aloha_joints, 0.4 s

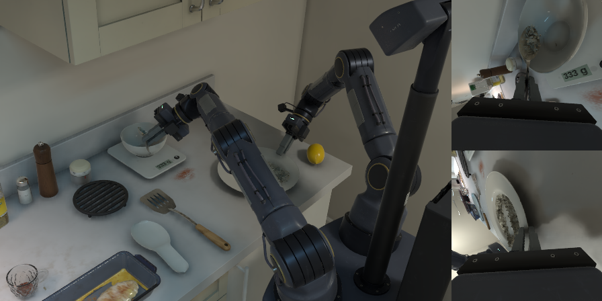R joints 17 49 -25 77 40 82 125, 487 -304 27, -3 75 -66, 4 -66 -75, 9. L joints -25 81 8 27 103 -80 -2, 737 54 122, 49 60 -64, -45 -45 -77, 8. Torso joints 573. Camera -364 960 1054, 54 -63 -56, -74 -68 4
[-0.431, 1.415, 0.137, 0.474, 1.796, -1.390, -0.026, 0.07, 0.294, 0.854, -0.434, 1.342, 0.701, 1.426, 2.189, 0.08, 0.573]

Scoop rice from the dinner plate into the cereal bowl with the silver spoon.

[-0.496, 1.467, -0.059, 0.554, 1.704, -1.360, 0.033, 0.00, 0.288, 0.853, -0.438, 1.345, 0.697, 1.417, 2.194, 0.05, 0.573]
